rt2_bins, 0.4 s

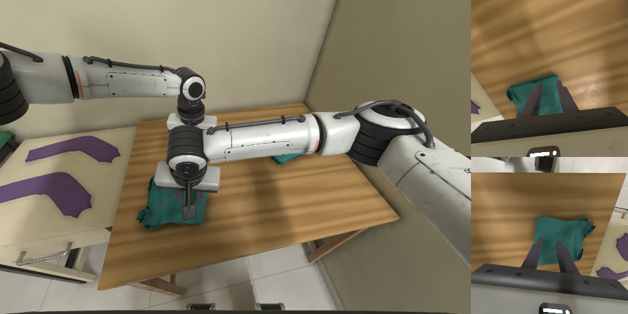R 392 130 90, 19 20 -96, -4 98 20, 37. L 529 130 89, -5 8 -100, 0 -100 -8, 39. Base. Head 0 49. Camera 148 1 541, 66 0 -75, 0 -100 0

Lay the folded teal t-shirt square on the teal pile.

0 121 116 115 125 131 133 176 121 119 115 136 128 134 178 128 128 128 128 128
